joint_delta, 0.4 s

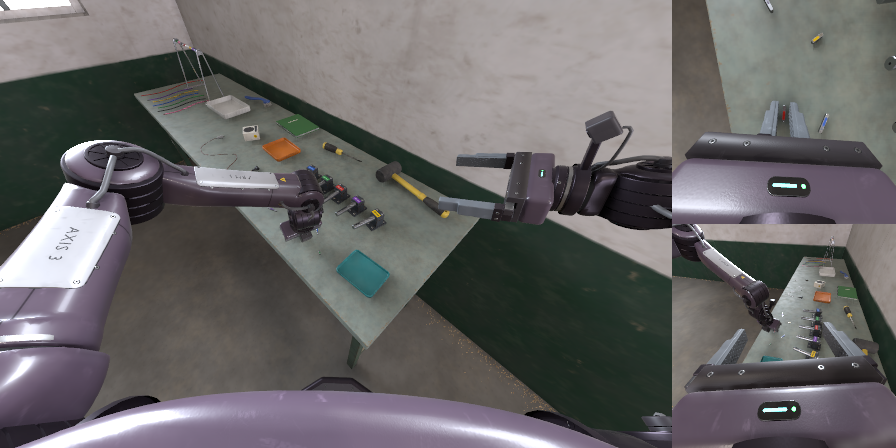R joints -2 61 33 130 -62 24 -109, 446 -198 1209, 48 83 -29, 87 -48 9, 110. L joints 94 19 -118 85 -68 -22 9, 581 138 876, 40 24 -88, 51 -86 0, 15. Torso joints 749. Camera 133 0 1456, 64 2 -76, 3 -100 0

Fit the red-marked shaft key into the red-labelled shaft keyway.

L504501502505497501498485
